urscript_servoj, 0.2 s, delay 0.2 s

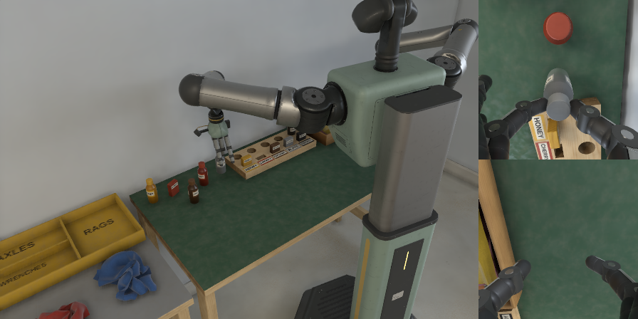R joints 106 61 -116 118 -76 1 -47, 446 -318 149, 0 0 -100, -97 -22 0, 61, tips 0 -40 145, 23 101 131, 0 39 147, -23 103 129. L joints 109 59 -125 100 -70 6 -50, 510 393 133, 1 1 -100, 100 2 1, 20, tips 0 20 144, 23 -79 144, 0 -18 146, -23 -89 140. Torso joints 774. Base. Camera -879 807 1083, 78 -28 -57, -37 -93 -6
servoj([1.8470, 1.0576, -2.0189, 2.0634, -1.3241, 0.0186, -0.8183]) # right
rq_move(131) # right
set_thumb([0.000, -0.040, 0.145]) # right
set_index([0.023, 0.101, 0.131]) # right
set_middle([0.000, 0.039, 0.147]) # right
set_ring([-0.023, 0.103, 0.129]) # right
servoj([1.8973, 1.0233, -2.1761, 1.7400, -1.2200, 0.1011, -0.8697]) # left
rq_move(215) # left
set_thumb([0.000, 0.020, 0.144]) # left
set_index([0.023, -0.079, 0.144]) # left
set_middle([0.000, -0.018, 0.146]) # left
set_ring([-0.023, -0.089, 0.140]) # left
set_torso([0.774])
set_base([0.000, 0.000, 0.0000])

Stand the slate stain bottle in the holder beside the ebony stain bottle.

servoj([1.8465, 1.0570, -2.0190, 2.0619, -1.3237, 0.0187, -0.8192]) # right
rq_move(130) # right
set_index([0.023, 0.104, 0.128]) # right
set_middle([0.000, 0.040, 0.147]) # right
servoj([1.8775, 0.8784, -2.1172, 1.6180, -1.2545, 0.1778, -0.7706]) # left
rq_move(244) # left
set_thumb([0.000, 0.006, 0.138]) # left
set_index([0.023, -0.078, 0.145]) # left
set_middle([0.000, 0.004, 0.137]) # left
set_base([0.000, 0.000, 0.0003])
